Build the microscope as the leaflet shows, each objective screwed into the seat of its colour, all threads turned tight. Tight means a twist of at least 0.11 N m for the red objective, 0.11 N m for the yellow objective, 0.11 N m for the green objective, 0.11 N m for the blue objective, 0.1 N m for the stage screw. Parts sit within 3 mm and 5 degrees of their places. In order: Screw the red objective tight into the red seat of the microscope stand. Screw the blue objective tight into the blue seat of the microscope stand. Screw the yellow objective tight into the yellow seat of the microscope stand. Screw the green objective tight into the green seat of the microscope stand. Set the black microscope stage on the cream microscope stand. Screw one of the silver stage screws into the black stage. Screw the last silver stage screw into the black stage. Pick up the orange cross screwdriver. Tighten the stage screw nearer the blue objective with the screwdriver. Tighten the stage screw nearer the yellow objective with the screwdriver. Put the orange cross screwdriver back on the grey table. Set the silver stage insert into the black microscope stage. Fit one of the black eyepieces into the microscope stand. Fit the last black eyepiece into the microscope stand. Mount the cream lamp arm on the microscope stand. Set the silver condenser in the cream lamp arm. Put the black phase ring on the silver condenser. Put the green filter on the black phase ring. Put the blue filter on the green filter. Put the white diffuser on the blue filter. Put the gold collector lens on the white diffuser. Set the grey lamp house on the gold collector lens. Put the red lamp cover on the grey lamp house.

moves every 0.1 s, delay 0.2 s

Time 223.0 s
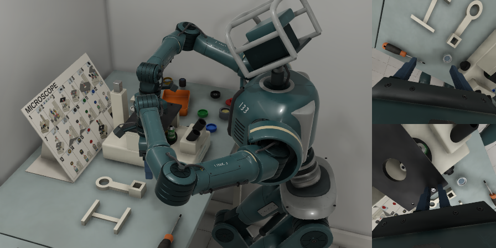C534 R471754603500600501577501436020e499701672 L472753552499600499503501600084e494705480

R500500500500444500500
R500500500500443500500
R500500501500444500500e499504500
R500500500500444500500
R500500500500444500500
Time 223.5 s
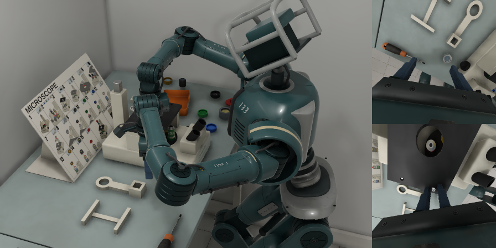C534 R471754603499600501595500532020e498705672 L472753552499600499503501600084e494705480

R500501500500444500500
R500500500500443500500
R500500500500444500500
R500500500500445500500e499503499
R500500500500445500500
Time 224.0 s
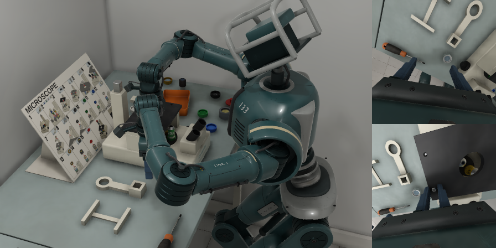C534 R471754603499600501521499598020e498709672 L472753552499600499503501600084e494705480

R500500500500445500500
R500501500500448500500
R500500500500466500500
R500500500
hold
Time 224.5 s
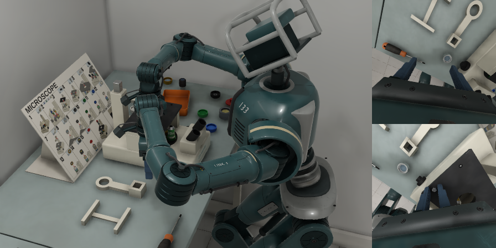C534 R471754603499600501430499571020e497711672 L472753552499600499503501600084e494705480

hold
R500500500500501500480
R500500500500506500500
R500500500500525500500
R501500500500544500500
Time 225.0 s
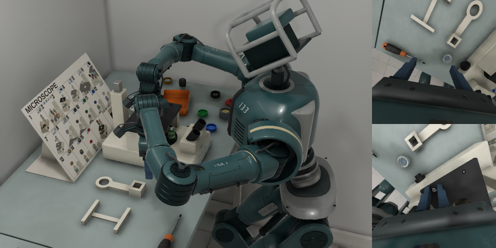C534 R471754603499600501423499564013e497712672 L472753552499600499503501600084e494705480

R501500500500553500500e502491501
R501500500500555500500
R501500500500557500500
R501500499500557500500
R501500499500555499500
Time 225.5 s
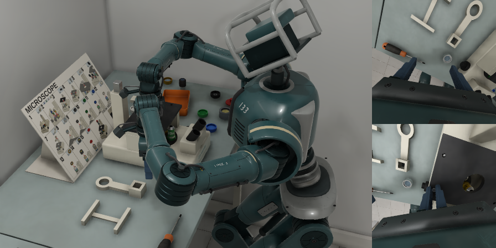C534 R471754603499600501496499600010e498709672 L472753552500600499503501600084e494705480

R501500499499555500500
R501500499500556500500
R501500499500556500500
R501500499500556500500e502491500
R501500499499556500500
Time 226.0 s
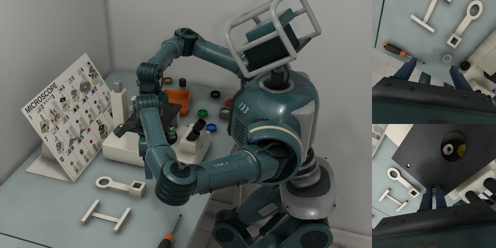C534 R471754603499600501583500556010e498706672 L472753552500600499503501600084e494705480

R501500499499556500500
R501500499500555500500
R501500499500555500500
R501500499500557500500e503490500
R500500499500556500500
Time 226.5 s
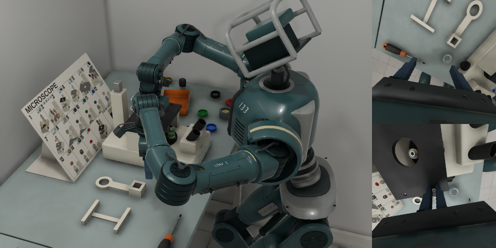C534 R471754603499600501591501458010e499703672 L472753552500600499503501600084e494705480

R500500499500555500500
R500500498499556500500
R500500498499556500500
R500500498500556500500e503488497
R500500498500555500500
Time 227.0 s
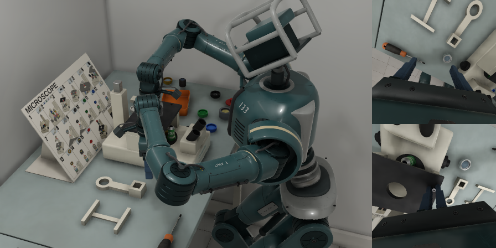C534 R471754603499600501511501401010e500698672 L472753553500600499503501600084e494705480

R500500498500555500500
R500500498499556500500
R500500498499556500500
R501500498500556500500
R501500498500556500500e505486495
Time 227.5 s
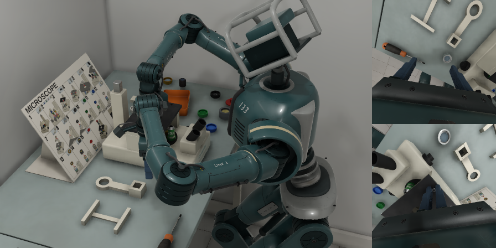C534 R471754603499600501421500439010e502693671 L472753553499600499503501600084e494705480

R501500498499552500500
R501500498499534500500
hold
R501500498500502500500
hold
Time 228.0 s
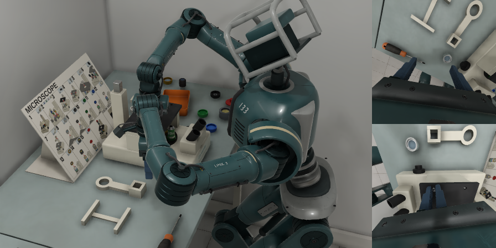C534 R471754603499600501401499514010e504687669 L472753552500600499503501600084e494705480

hold
R500500500500500500500
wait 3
R500500499500498500510
R501500498500493500509
R501500498499475500500
R500500500500456500500
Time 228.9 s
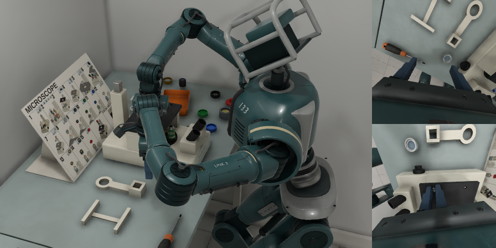C534 R471754603499600501401499515010e504687669 L472753552499600499503501600084e494705480

R499501501500445500500
R500500500500443500500
R500500500500443500500
R500500500500443501500
R500501501500444500500e498508502
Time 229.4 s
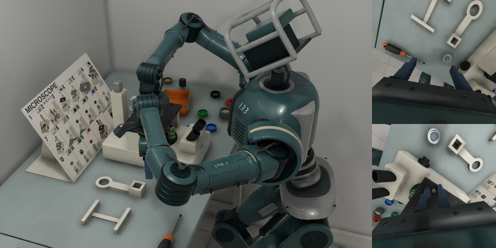C534 R471754603500600501418500443019e502692670 L472753552499600499503501600084e494705480

R500501501500443500500
R500500500500444500500
R499500500500444501500
R499501500500444501500
R500501500500443500500
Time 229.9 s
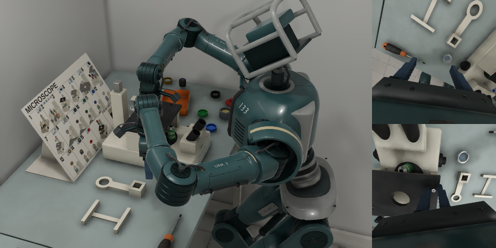C534 R471754603500600501507501400019e500698671 L472753552499600499503501600084e494705480

R500500500500444500500e498506500
R500501500500443500500
R500501500500443500500
R500501501500443500500
R500501500500444500500
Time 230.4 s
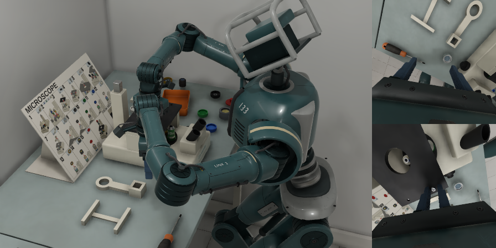C534 R471754603499600501589501455019e499702672 L472753552499600499503501600084e494705480

R500501500500443500500
R499501500500444500500e499504500
R500501500500444500500
R500501501500443500500
R500501500500443500500
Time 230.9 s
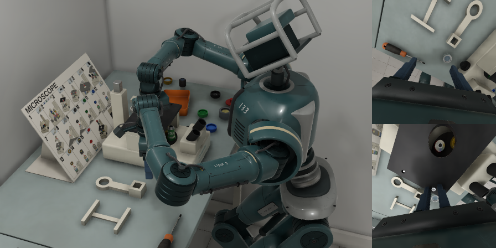C534 R471754603499600501585500553019e498706672 L472753552499600499503501600084e494705480

R500501500500444500500
R500501500500444500500
R499501500500443500500e499503499
R500501500500443500500
R499501500500443500500
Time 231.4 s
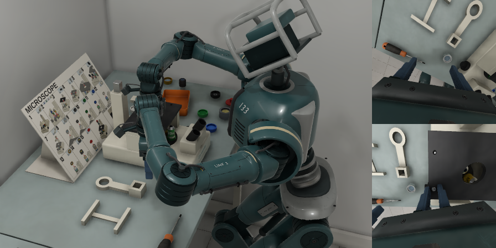C534 R471754603499600501498499600019e497710672 L472753552499600499503501600084e494705480

R499501500500447500500
R500501500500467500500
R500501500500488500500
hold
hold
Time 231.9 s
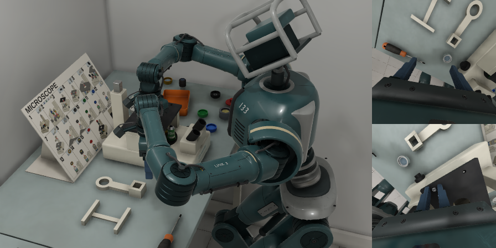C534 R471754603499600501420499560019e497712672 L472753552499600499503501600084e494705480

R500501500500501500481
R500501500500506500500
R500501500500525500500
R500501499500545500500
R500501499500555500500
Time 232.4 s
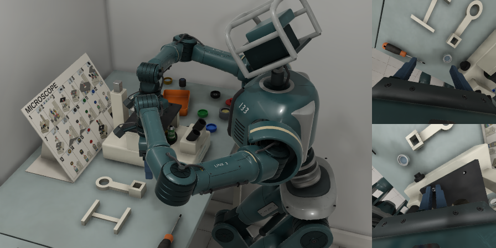C534 R471754603499600501421499561010e497712672 L472753552499600499503501600084e494705480

R500501499500556500500e502493502
R500501499500557500500
R500501500500557500500
R500501500500557500500
R500501500500557500500
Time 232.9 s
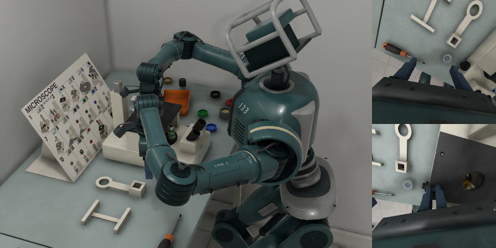C534 R471754603499600501500499600010e497709672 L472753552499600499503501600084e494705481

R500501499500557500500e502492501
R500501499500556500500
R500501500500557500500
R500501500500556500500
R500501500500557500500
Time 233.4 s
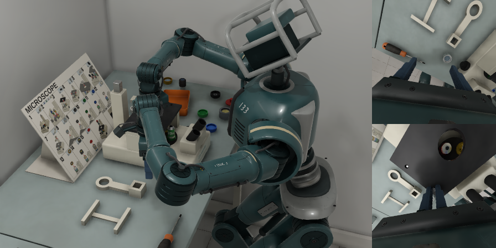C534 R471754603499600501586500552010e498706672 L472753552499600499503501600084e494705481

R500501500500556500500
R501501499500557500500e503490500
R501501499500556500500
R501501499500556500500
R501501499500556500500
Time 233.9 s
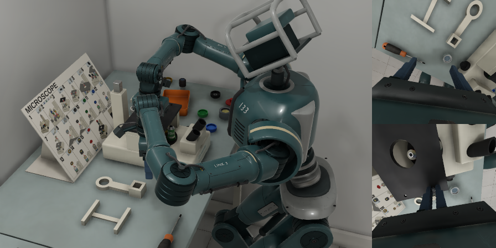C534 R471754603499600501589501454010e499702672 L472753552500600499503501600084e494705480

R501501499500556500500
R501501499500556500500
R501501499500556500500
R501501498499556500500e503488498
R501501498499556500500
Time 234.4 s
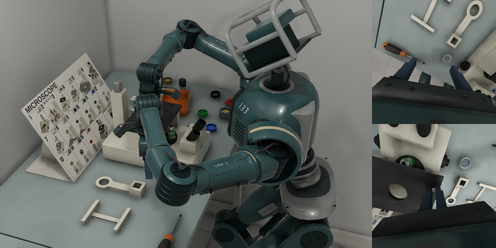C534 R471754603499600501507501400010e500698672 L472753552499600499503501600084e494705480

R501501498500555500500
R501501498499556500500
R501501498499556500500
R501501498499555500500
R501501497499552500500
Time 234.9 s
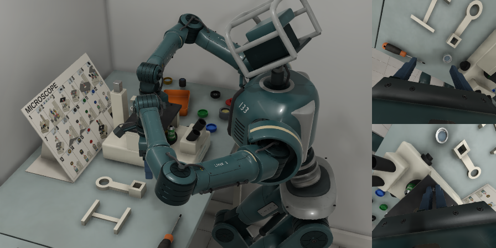C534 R471754603499600501418500443010e502692671 L472753553499600499503501600084e494705480

R501501497499533500500
R501501497499513500500
hold
hold
R500500500500500500500
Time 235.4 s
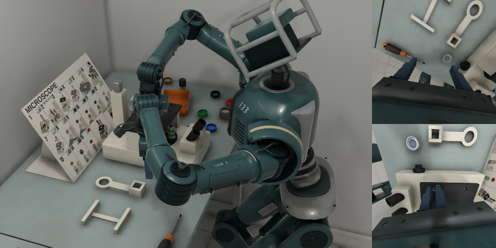C534 R471754603499600501400499510010e503689670 L472753553499600499503501600084e494705480

hold
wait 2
R500501498500498500510
R501501498500493500500
R501501498500477500500
R501501499500459499500
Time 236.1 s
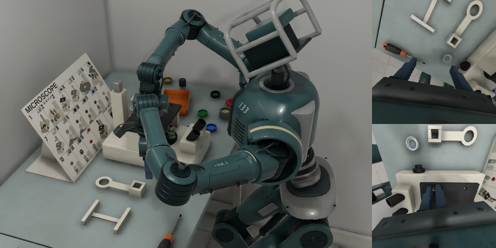C534 R471754603499600501400499510010e503689670 L472753552499600499503501600084e494705480

R500501500500450500500
R499501501500449500500
R499501501500449500500
R499501501500449500500
R500501501500449500500
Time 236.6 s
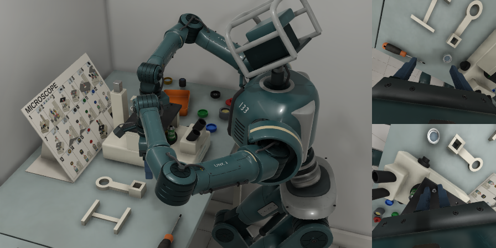C534 R471754603499600501417500444020e502693671 L472753552499600499503501600084e494705480

R500501500500448500500e498507502
R499501500500448500500
R499501500500449500500
R500501500500449500500
R500501500500449500500
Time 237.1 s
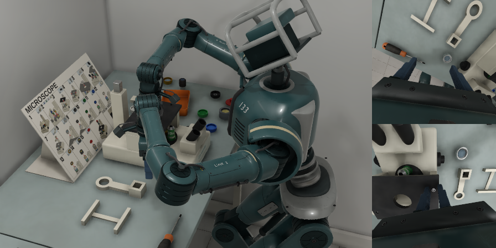C534 R471754603499600501496501400020e500698671 L472753552499600499503501600084e494705480

R501501500500449500500
R500501500500448500500e499506501
R500501501500449500500
R500501501500452500500
R500501501500469500500
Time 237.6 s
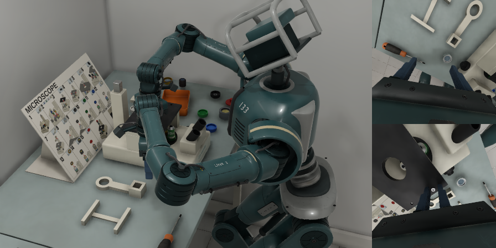C534 R471754603499600501578501437020e499702672 L472753552499600499503501600084e494705480

R500501500500488500500
hold
hold
R500501499500501500480
R500501499500506500500
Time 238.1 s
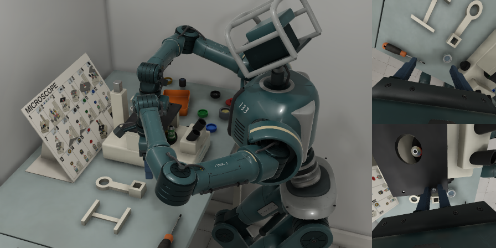C534 R471754603499600501598501479020e499704672 L472753552499600499503501600084e494705480

R500501499500522500500
R501501499500538500500
R500501499500547500500
R501501499500549500500e502491499
R501502499499549500500
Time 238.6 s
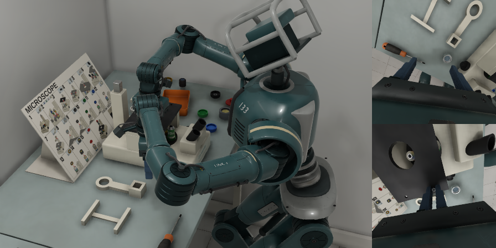C534 R471754603499600501587501452010e499703672 L472753552499600499503501600084e494705480

R501502499499549500500
R501502499500549500500
R501502499500550499500
R501502499500550499500
R501502498500550500500e503489498
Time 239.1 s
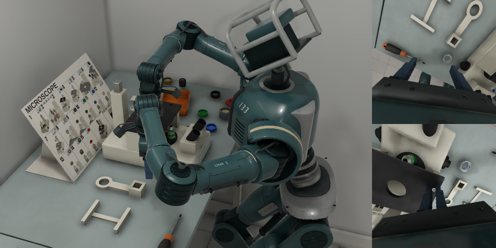C534 R471754603499600501518501402010e500699672 L472753552499600499503501600084e494705480

R501502498500549500500
R501502498499548500500
R501502498499543500500
R501502498499537499500
R501502498499528500500
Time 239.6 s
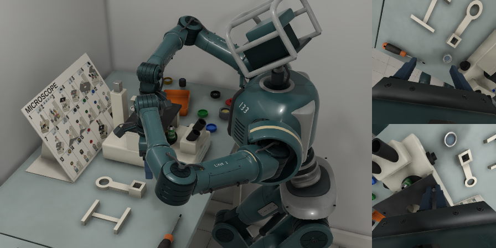C534 R471754603499600501435500424010e501695671 L472753553499600499503501600084e494705480

R501502498500520500500
R501502498500511500500
hold
hold
R500500500500500500500
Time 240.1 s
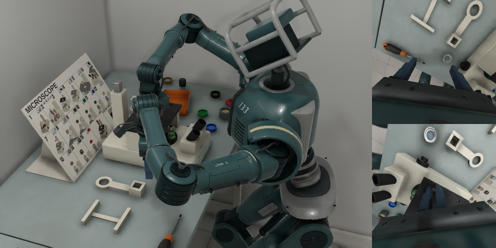C534 R471754603499600502408500460010e502692670 L472753552499600499503501600084e494705480

hold
hold
hold
R500500500500500500513
hold
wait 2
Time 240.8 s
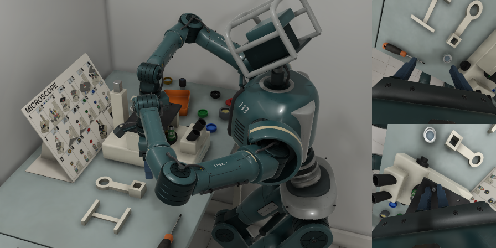C534 R471754603499600502408500460020e502692670 L472753552499600499503501600084e494705480

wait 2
R500490502499500500504
R500480506
R498479519
R495483532500499500500
R493490544
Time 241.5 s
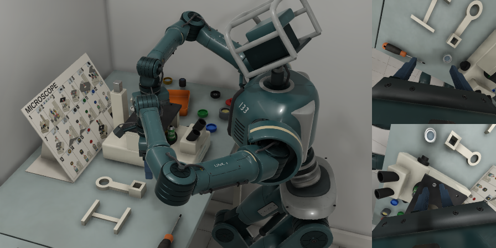C534 R471749605499600501408499460027e503691672 L472753552499600499503501600084e494705480

R492495552500499500500
R492501556500499500500
R492505556500498500500
R493507554
R492508555501499500500
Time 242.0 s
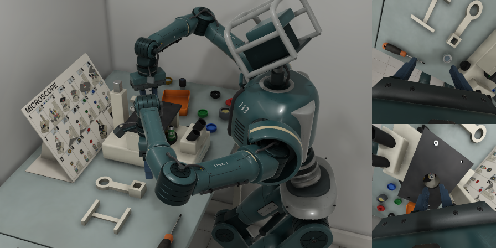C534 R467746630499600500409499459027e513693687 L472753552499600499503501600084e494705480

R492510554501498500500e521510521
R492512553e520511519
R493513553500499500500e519511517
R493514554500498500500
R492515553
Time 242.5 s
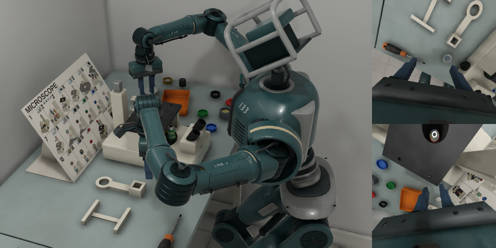C534 R463751659499600500410500456027e524700700 L472753552500600499503501600084e494705480

R493517552
R493519551501499500500
R493520551500498501500
R493522549500498501500
R493525548
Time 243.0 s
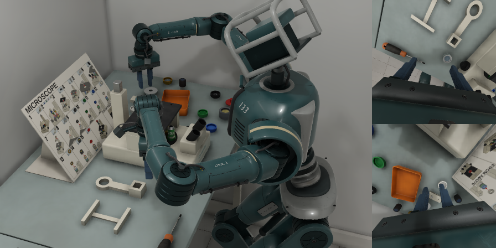C534 R459760687500600500412500453027e531707707 L472753552499600499503501600084e494705480

R494529544501499500500
R495531538
R496527525e496505498
R497520512e497502498
R499510504e499503500
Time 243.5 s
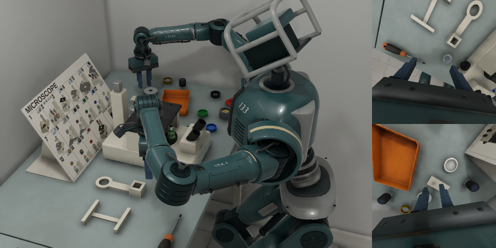C534 R456775710500600500413500451027e532713708 L472753552499600499503501600084e494705480

R500504501
hold
hold
hold
hold
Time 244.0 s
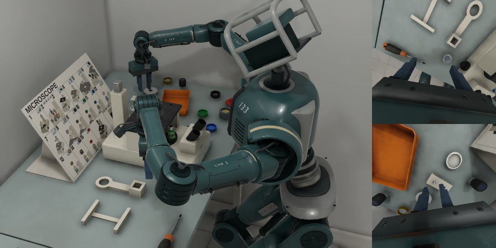C534 R456779712500600500413500451027e531715708 L472753552499600499503501600084e494705480

R499509499
R499518499
R499522500501499499500
R499519500
R500515499
R500510500
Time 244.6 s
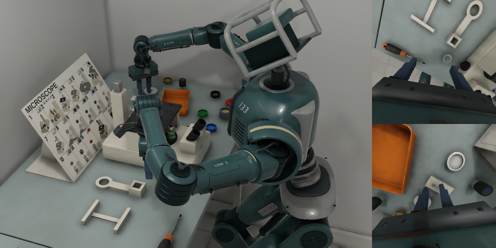C534 R456784711500600501413501451027e529717707 L472753552499600499503501600084e494705480

R500505500
hold
R500500500
hold
R500500500500500500473
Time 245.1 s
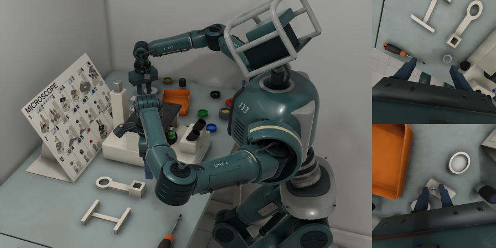C534 R456789711500600501413501450027e529718707 L472753552499600499503501600084e494705480

hold
hold
hold
hold
hold
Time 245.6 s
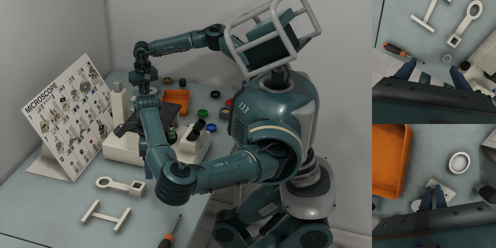C534 R456789711500600501413501450010e529718707 L472753552499600499503501600084e494705480

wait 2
R501488499500498500500
R503476495500494500500
R507469483500484500500
R512468472500472500500
R516469465500463500500
R517472463500458499500
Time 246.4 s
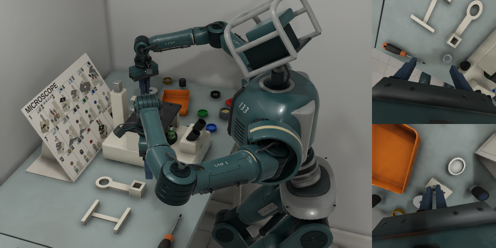C534 R457781708500600501419501441010e531715708 L472753552499600499503501600084e494705480

R516476464500455499500e508490502
R516478465500454499500
R516479466500455499500
R515480466499455499500
R514481466499454499500
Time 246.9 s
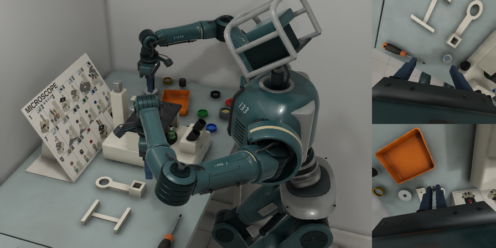C534 R465767689500600502482502402010e537711710 L472753552500600499503501600084e494705480

R515482467500454499500
R515482466500454499500e497490497
R515481465499454500500
R516482463499455499500
R518482461500456499500
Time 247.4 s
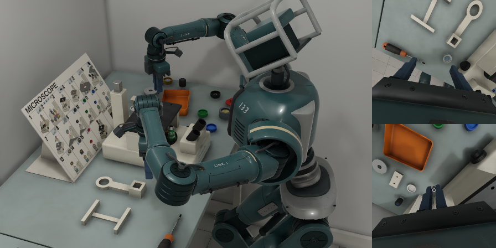C534 R473756671500600502562502421010e537708710 L472753552500600499503501600084e494705480

R519482457500458499500
R519484457500462500500e486486489
R515492466499472500500
R510499477499483499500
R504502490499493499500
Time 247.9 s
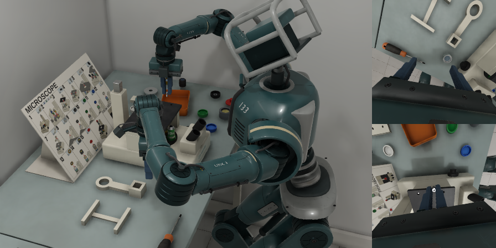C534 R483747650500600502599500488010e531702706 L472753552500600499503501600084e494705480

R501501496
hold
hold
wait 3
R500501500
R500503500
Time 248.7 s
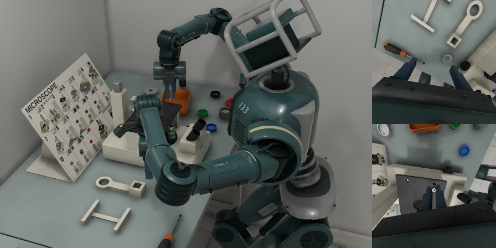C534 R486747644500600501600500503010e529701704 L472753552499600499503501600084e494705480

R501505500
R501506499
R500506499
R500505500
R500505500
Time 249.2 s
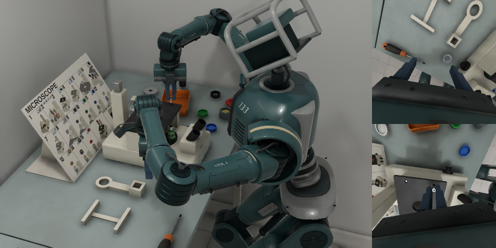C534 R486749644500600501600500503010e529702704 L472753552499600499503501600084e494705480

R500505500
R500506500
R500506500
R500505500
R500505500
